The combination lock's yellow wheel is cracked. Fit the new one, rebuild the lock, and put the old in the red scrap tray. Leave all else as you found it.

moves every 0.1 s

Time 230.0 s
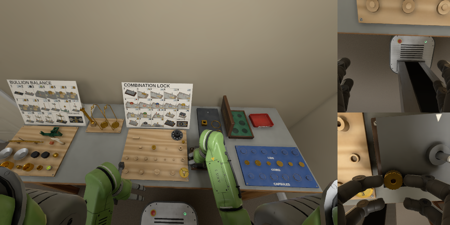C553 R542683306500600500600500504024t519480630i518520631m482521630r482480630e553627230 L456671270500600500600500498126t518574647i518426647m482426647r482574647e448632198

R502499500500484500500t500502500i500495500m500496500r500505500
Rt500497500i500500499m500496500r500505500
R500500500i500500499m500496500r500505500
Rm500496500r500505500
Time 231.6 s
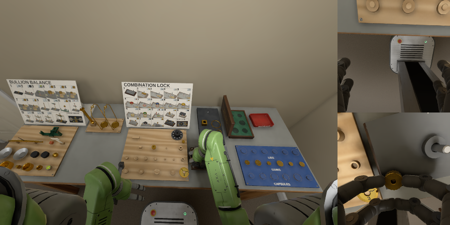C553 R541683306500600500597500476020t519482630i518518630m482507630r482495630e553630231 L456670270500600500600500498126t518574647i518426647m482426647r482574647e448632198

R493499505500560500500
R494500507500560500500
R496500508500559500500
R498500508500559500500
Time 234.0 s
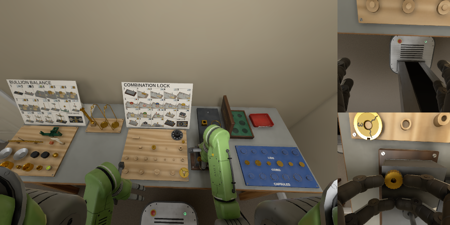C553 R546682310500600500496500600024t519480630i518520631m482509630r482494630e552644238 L456671270500600500600500498126t518574647i518426647m482426647r482574647e448632198

R497486508500443500500t500492501i500509500m500514501r500485501
R496485508500441500500t499496501i500506501m500513501r500484501
R494489506500441500500t499500500i500502500
R492494504500441500500i500498500m500504500
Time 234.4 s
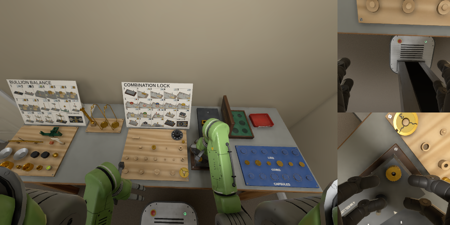C553 R544676314500600500418500557036t518475631i518527631m482522631r482478631e552638242 L456671270500600500600500498126t518574647i518426647m482426647r482574647e448632198

R491499503500440500500t500501500i500497500
R491501501500440500500
R492503499500440500500
R492504496501441500500
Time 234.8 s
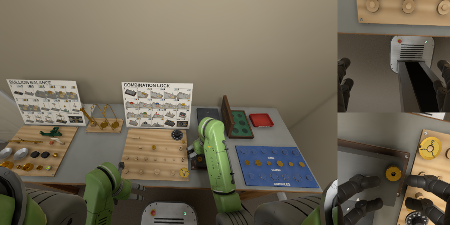C553 R540677314500600499404500470033t518476631i518524631m482524631r482476631e552634242 L456671270500600500600500498126t518574647i518426647m482426647r482574647e448632198

R493505495501441500500
R494504494500441500500
R495505492500441500500
R496505491500441500500
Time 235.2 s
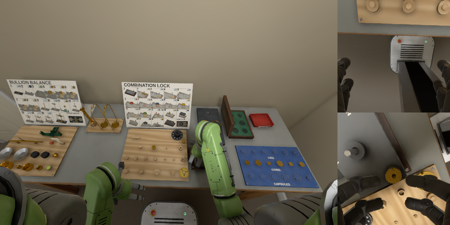C553 R538679312500600500463500407033t518476631i518524631m482524631r482476631e552632238 L456671270500600500600500498126t518574647i518426647m482426647r482574647e448632198

R499505490500441500500
R501504491500441501500
R503505491500441501500
R505505492500441500500
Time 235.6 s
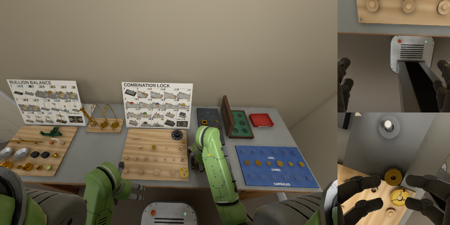C553 R538681309500600500539500408032t518476631i518524631m482524631r482476631e553629234 L456671270500600500600500498126t518574647i518426647m482426647r482574647e448632198

R507505494501441500500
R508505495500441500500t500502500i500498500m500498500r500502500e500499492
R508503497500440500500t500505500i500495500m500495500r500505500e500503495
R509501499500442500500t500505500i500495500m500495500r500505500e499501497
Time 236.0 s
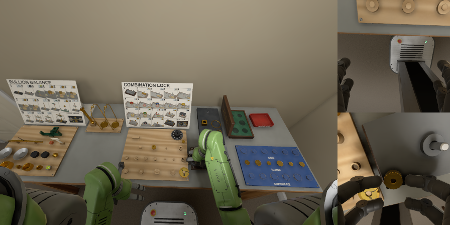C553 R541683306500600500596500472030t518477631i518523631m482523631r482477631e553627231 L456670270500600500600500498126t518574647i518426647m482426647r482574647e448632198

R506500500500461500500i500495500m500495500r500505500e499499498
R502500500500484500500t500502500i500495500m500495500r500505500
Rt500497500i500499500m500495500r500505500
Rm500495500r500505500
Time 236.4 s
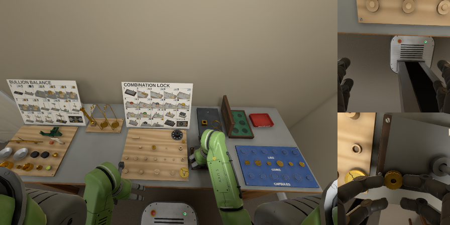C553 R543683306500600500598500518023t518480631i518519631m482516631r482484631e553627230 L456670270500600500600500498126t518574647i518426647m482426647r482574647e448632198

R500500500i500500499m500495500r500505500
Rm500495500r500505500
Rm500495500r500505500
Rm500495500r500505500
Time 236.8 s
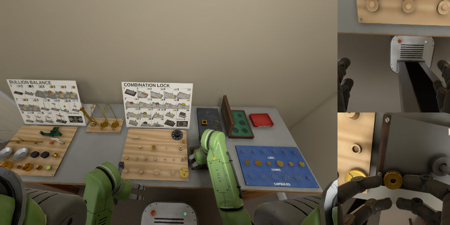C553 R543683306500600500598500518026t518477631i518519631m482510631r482490631e553627230 L456670270500600500600500498126t518574647i518426647m482426647r482574647e448632198

Rm500495500r500506500
Rt500504499i500498499m500499499r500502499
Rt500508498i500493497m500495496r500505496
Rt500510496i500488494m500491493r500509492
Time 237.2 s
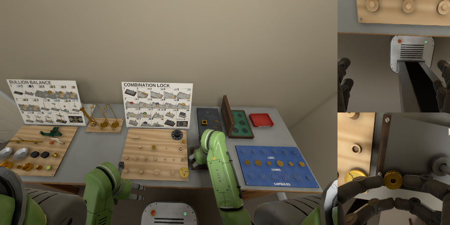C553 R543683306500600500598500518022t518481630i518519630m482507630r482494630e553627230 L456670270500600500600500498126t518574647i518426647m482426647r482574647e448632198

R500500500500502500500t500509496i500487494m500489493r500510493
R497499500500520500500t500509496i500486494m500488494r500511494
R493499500500543500500
R492500502500556500500t500509496
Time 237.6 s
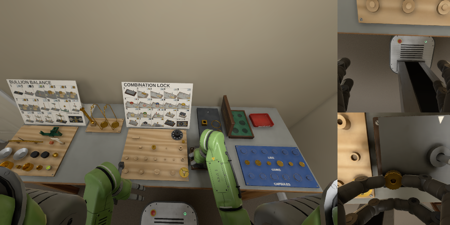C553 R541683306500600500599500487019t518482630i518518630m482506630r482494630e553629231 L456670270500600500600500498126t518574647i518426647m482426647r482574647e448632198

R492500504500559500500r500512493
R493500505500560500500
R494500507500560500500
R496500508500560500500
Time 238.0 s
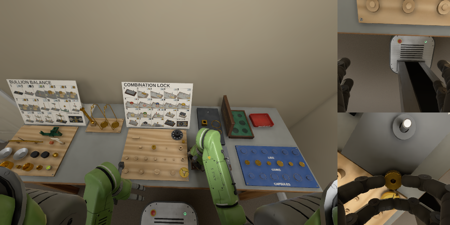C553 R538683308500600500552500415019t518482630i518517630m482506630r482494630e553633234 L456670270500600500600500498126t518574647i518426647m482426647r482574647e448632198

R498500509500559500500
R500500509500559500500
R502500508500560500500
R504500508500560500500
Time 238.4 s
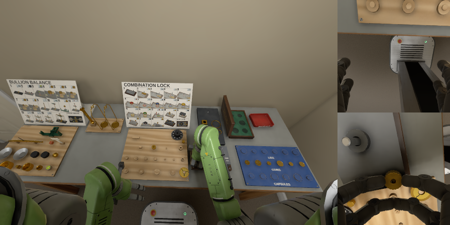C553 R538683312500600500466500406019t518482630i518517631m482506630r482494630e552637238 L456670270500600500600500498126t518574647i518426647m482426647r482574647e448632198

R506500507500559500500
R507500505500559500500
R508500504500559500500
R509500502500560500500
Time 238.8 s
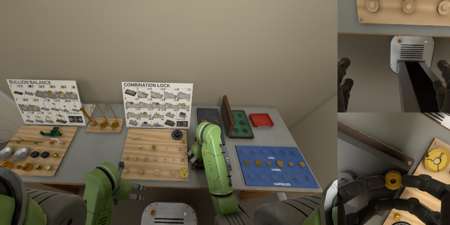C553 R540683314500600500406500467019t518482630i518518631m482506630r482494630e552641241 L456670270500600500600500498126t518574647i518426647m482426647r482574647e448632198

R509500500500560500500
R509500498500559500500
R509500496500559500500
R508500494500559500500
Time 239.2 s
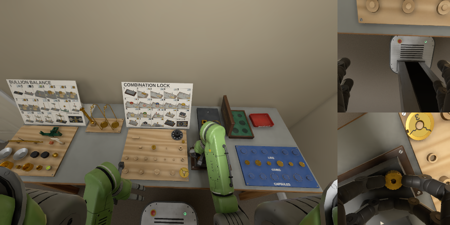C553 R544683314500600500415500553019t518483630i518518631m482506630r482494630e552644241 L456670270500600500600500498126t518574647i518426647m482426647r482574647e448632198

R506500493500559500500
R504500491500560500500e501501492
R503500491500558500500t500508496i500488494m500490494r500510494e501498491
R501499494500539500500t500503499i500495498m500496498r500504498e500498494
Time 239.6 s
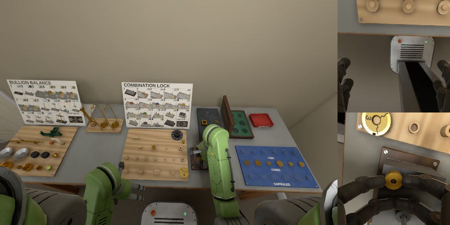C553 R546683311500600500477500597019t518483630i518518631m482506630r482494630e552645238 L456671270500600500600500498126t518574647i518426647m482426647r482574647e447632198

R500499497500516500500t500499500i500499500m500500501r500500501
R500499499t500499500i500501500m500501500r500499500
R500499500500498500500t500498499i500501499m500502499r500498499
R500495503500479500500t500498499i500502499m500502499r500498499
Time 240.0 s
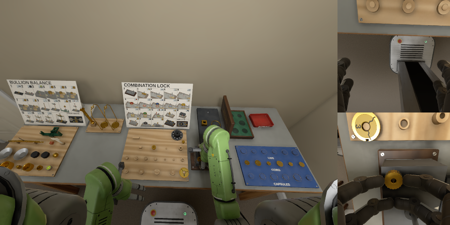C553 R546683310500600500501500600023t518481631i518520632m482507631r482493631e552645238 L456671270500600500600500498126t518574647i518426647m482426647r482574647e448632198

R499489506500456500500t500496500i500504500m500505500r500495500
R497485507500444500500t500492500i500509500m500516500r500485500
R495485507500441500500t500496500i500506500r500486500
R493489506500441500500t500499500i500502499m500511500
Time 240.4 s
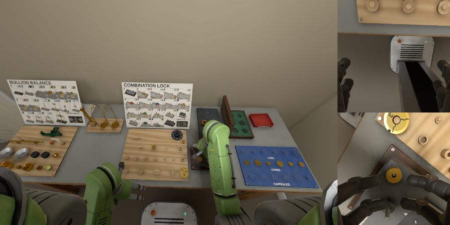C553 R545678313500600500432500573037t518474630i518527631m482519630r482481630e552640241 L456671270500600500600500498126t518574647i518426647m482426647r482574647e448632198

R492494505500441500500t500502500i500498499r500495500
R492499503500440500500i500497500
R492501501500441500500
R491505499500441500500
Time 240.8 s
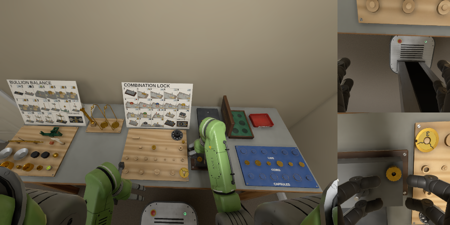C553 R542677314500600499400500504033t518476630i518525630m482524630r482476630e552636242 L456671270500600500600500498126t518574647i518426647m482426647r482574647e448632198

R491508497501441500500
R493510495501441500500
R494509493500441500500
R495509492500441500500
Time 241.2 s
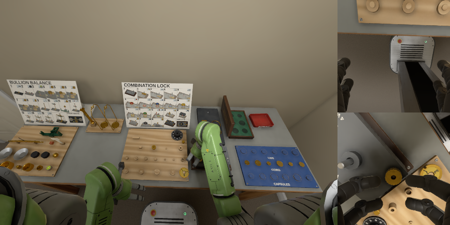C553 R538680313500600500443500418032t518476630i518524631m482524630r482476630e552634239 L456671270500600500600500498126t518574647i518426647m482426647r482574647e448632198

R497510492500442501500t500502500i500498500m500499500r500501500
R499507491500441501500t500505500i500495500m500495500r500505500
R501502491501442500500i500495500
R501500494501461500500t500503500i500495500m500495500r500505500
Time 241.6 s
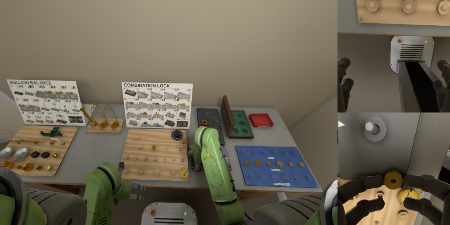C553 R538683309500600500526500404024t518480630i518520631m482521630r482479630e553631235 L456671270500600500600500498126t518574647i518426647m482426647r482574647e448632198

R501500497500485500500t500502500i500495500m500495500r500505500
Rt500497500i500499500m500495500r500505500
R500500500500500500500m500495500r500505500
Ri500501499m500495500r500505500
